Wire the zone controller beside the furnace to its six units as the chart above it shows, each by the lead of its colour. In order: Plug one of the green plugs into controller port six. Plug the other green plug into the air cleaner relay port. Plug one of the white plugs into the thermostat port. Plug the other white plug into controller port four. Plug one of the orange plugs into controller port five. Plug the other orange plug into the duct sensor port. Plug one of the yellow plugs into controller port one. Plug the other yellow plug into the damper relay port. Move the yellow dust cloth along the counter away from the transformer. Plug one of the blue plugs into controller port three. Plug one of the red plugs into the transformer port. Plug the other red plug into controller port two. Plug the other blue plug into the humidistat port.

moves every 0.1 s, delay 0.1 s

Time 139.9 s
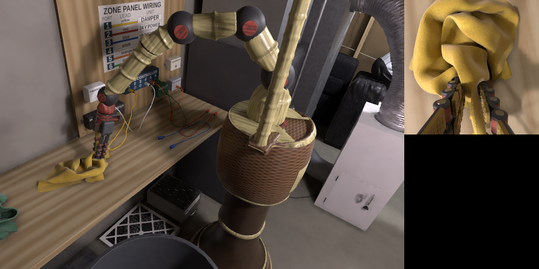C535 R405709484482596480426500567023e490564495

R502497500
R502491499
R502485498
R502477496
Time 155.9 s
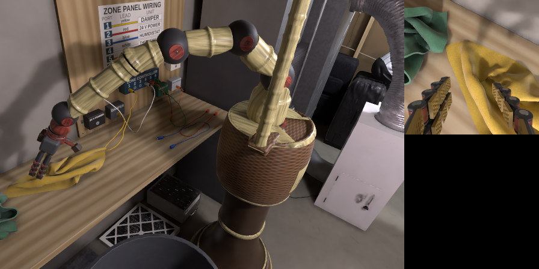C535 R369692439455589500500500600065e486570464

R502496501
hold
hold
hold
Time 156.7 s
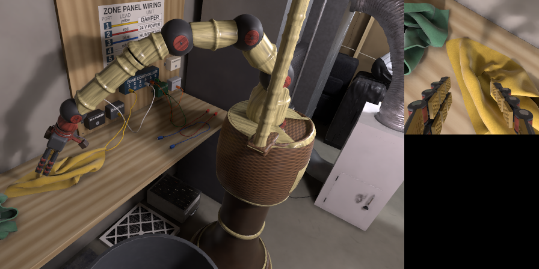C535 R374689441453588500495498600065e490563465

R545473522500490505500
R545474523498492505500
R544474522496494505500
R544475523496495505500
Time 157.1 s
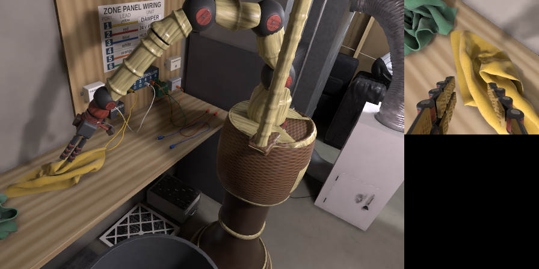C535 R395677450446584492481497598046e504545472

R545477525496495505500
R546479527497495506500
R545482530500493505500
R544486533503491504500
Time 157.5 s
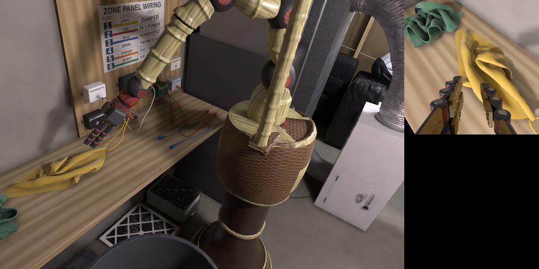C535 R414668460439578483473500596028e518531481

R541490536505489502500
R539495539508488500500
R536498542509489498500
R535501544509490497500
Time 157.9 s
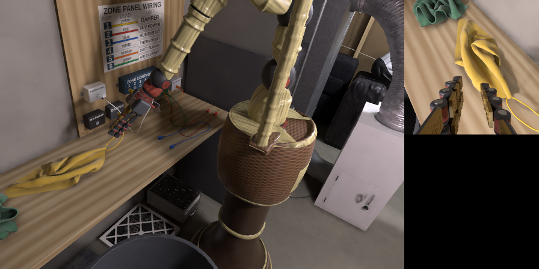C535 R430665473440577480460492591028e528522490

R533506546509490497500
R531509547509491497500
R529511547508492497500
R527512548507492496500
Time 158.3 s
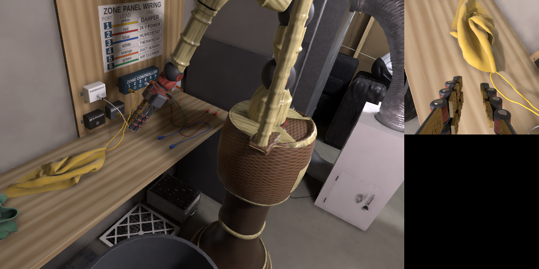C535 R444667491446582481446484583028e531517498

R526513549504493497500
R525513549502494498500
R526514549499497499500
R526514548496499501500
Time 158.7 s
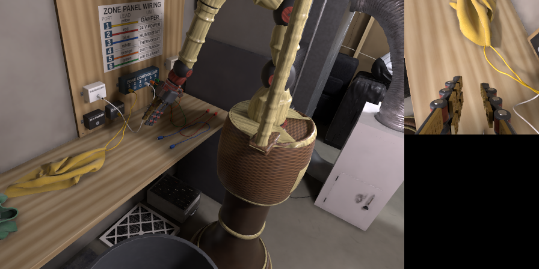C535 R457673513452585480436482575028e529517511

R526516547492502503500
R525519546489505504500
R523523544488507505500
R521527541487508506500
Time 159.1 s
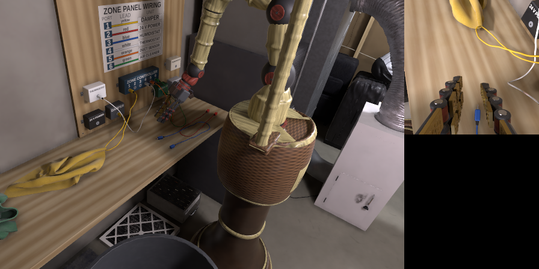C535 R469681532447579470440489579028e529524531

R518534533487506508500
R514539524488504508500
R508537512490501507500
R502528504493500506500
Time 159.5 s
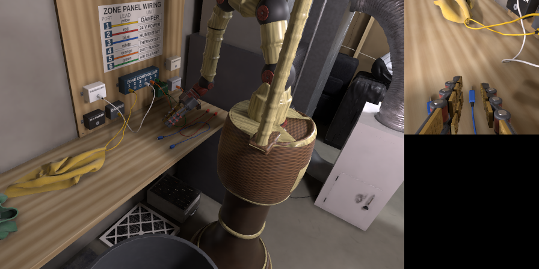C535 R476697544436566461447499585028e531544555

R501515499
R501504498500500501500
hold
hold
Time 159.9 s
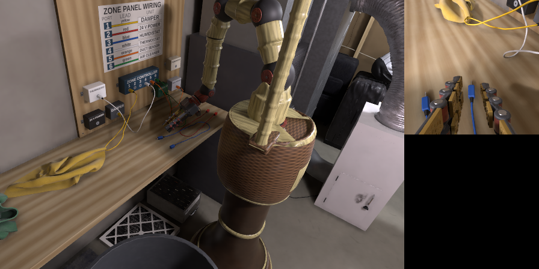C535 R476703544433561457446500584028e530556563

hold
hold
R499500499
R499500499
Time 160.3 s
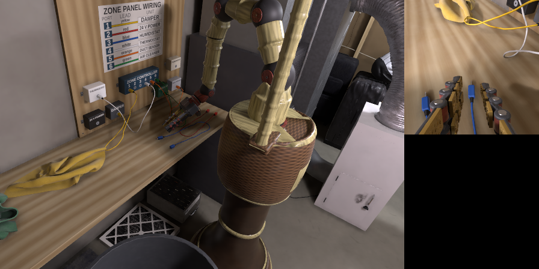C535 R476703544433561457446500584028e530556562

R499500499
R500499499
hold
hold
R497504496
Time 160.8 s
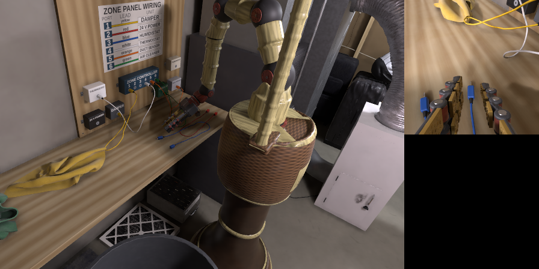C535 R476703544433561457446500584028e530556562

R494509493
R492514492
R492515493
R495516494
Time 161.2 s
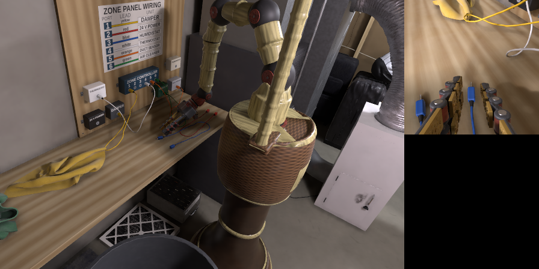C535 R472708542434561457446500584028e527560562

R498514497
R501510500
R501506500
hold
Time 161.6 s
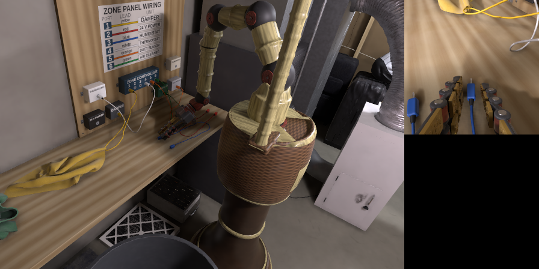C535 R471714541433561457446500584028e524566562

hold
R501501499500500500472
hold
hold
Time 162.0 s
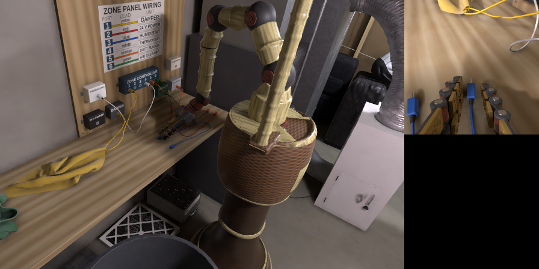C535 R471714541433561457446500584028e524567562

hold
hold
hold
hold
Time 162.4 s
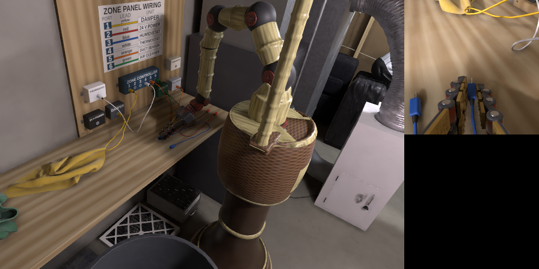C535 R472714540433561456446501584014e524567562

hold
hold
hold
hold
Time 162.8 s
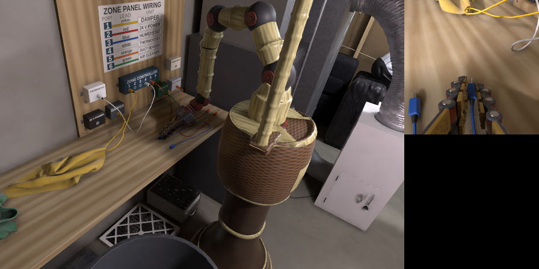C535 R472714540433560456446501584013e524567562

hold
R500487501501502500500
R500473501501505500500
R501461500501510500500
R502457499500515500500
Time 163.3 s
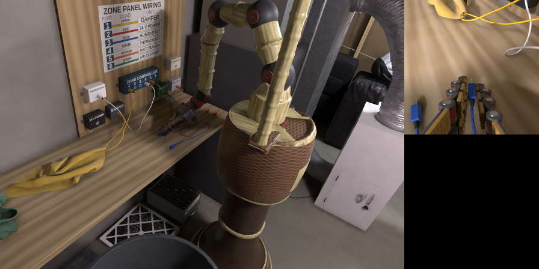C535 R471707541431561461450500587013e525562561

R501456501500518500500
R500457503499518501500
R498458508499518501500
R497460514500518500500
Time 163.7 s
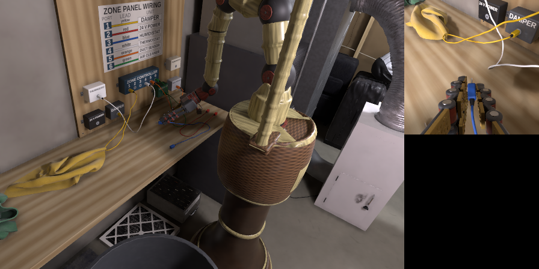C535 R472689542424561480474500597013e530544550

R496463521500519500500
R496467526500519501500
R494472532500519501500
R491477536500519500500
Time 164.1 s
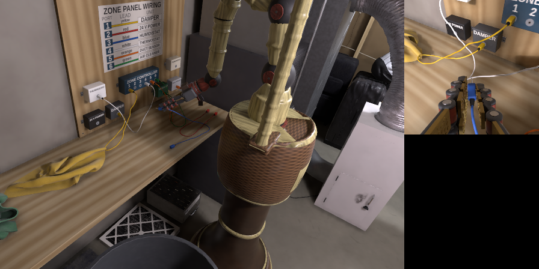C535 R470675552421561501501500600013e536530540

R487483537500519500500
R482487537500519500500
R476491535500519500500
R472495532501519500500
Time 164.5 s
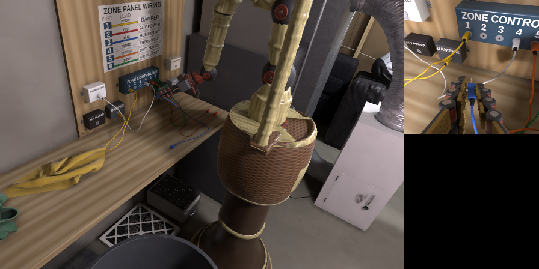C535 R465669566423561519525501597013e537525535

R470499527501519500500
R470502523500518500500
R473503519500514499500
R479503514500509499500
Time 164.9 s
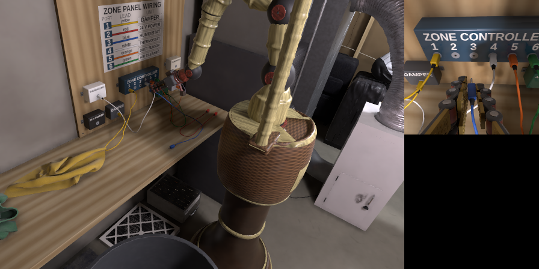C535 R451669579432561541552501586013e529527531

R488500508
hold
hold
hold
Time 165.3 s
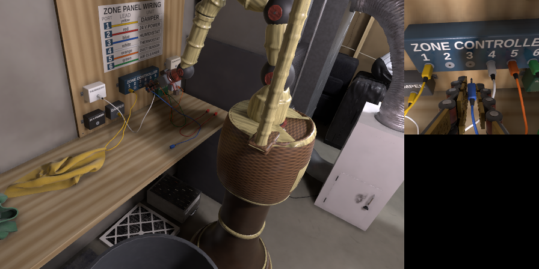C535 R447670582435562544556500583013e525529530

hold
hold
R497497502
R495495503
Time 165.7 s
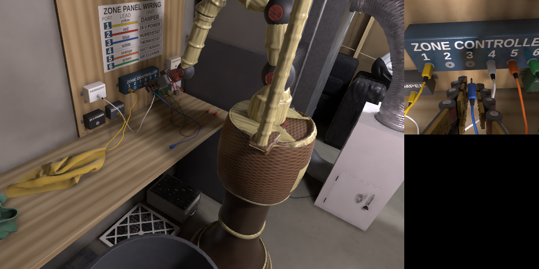C535 R447670582435562544556500583013e525529530

R493494504
R493496505
R493497505
R493497505
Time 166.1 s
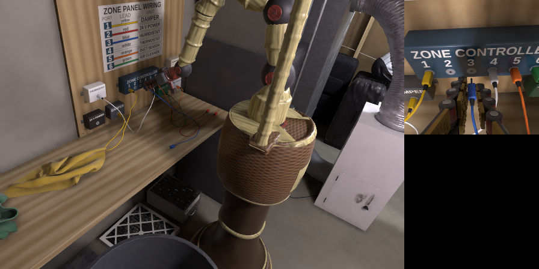C535 R443668584435562544556500583013e525529530

R494497505
R496498504
R497498504
R497498503
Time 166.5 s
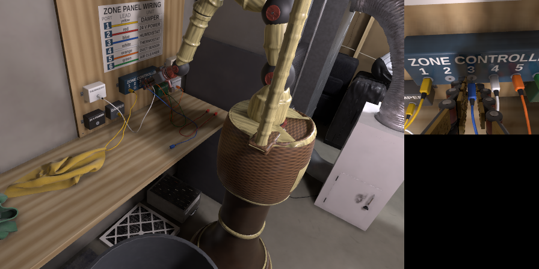C535 R440668586435562544556500583013e523530531

hold
hold
hold
R497499502501500502500
R495499504
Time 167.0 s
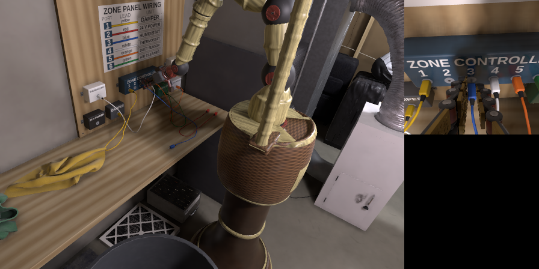C535 R440668587435562544556500583013e523530531

R494498505502500503500
R494498505502500504500
R493498505502500504500
R492497506502500503500
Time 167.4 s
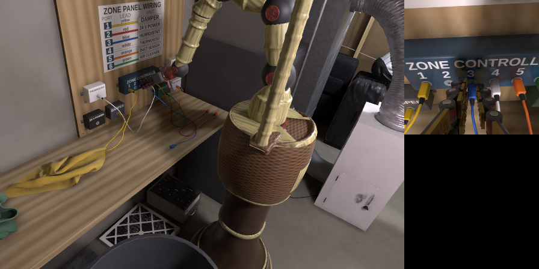C535 R439668587433559546556500583013e522532532

hold
hold
R493498505500500500500
R494498504498500498500
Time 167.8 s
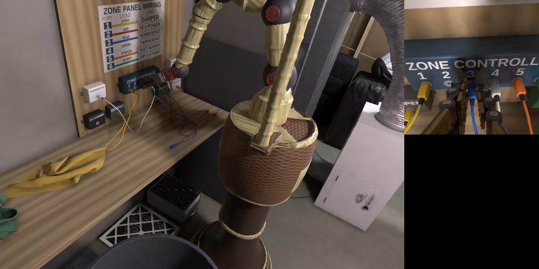C535 R439669587433558546556500583013e521533532

R494498504
R495498504500500500500
hold
R495498503
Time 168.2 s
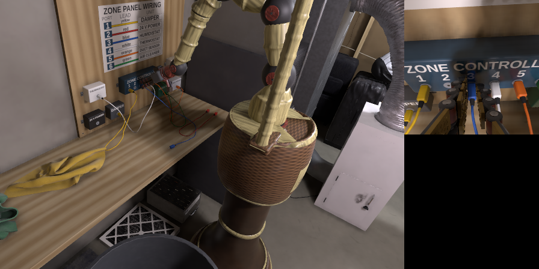C535 R438668588435561545557500582013e522531532

hold
hold
R498499502
R500499501
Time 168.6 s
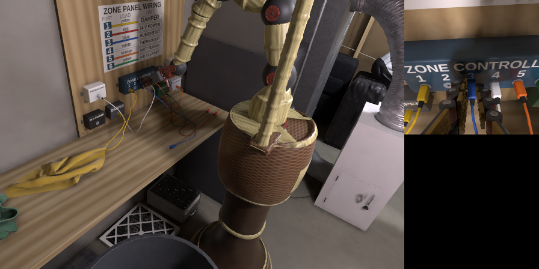C535 R438668588435561545557500582013e521531532

R501498500
R502498500
hold
hold
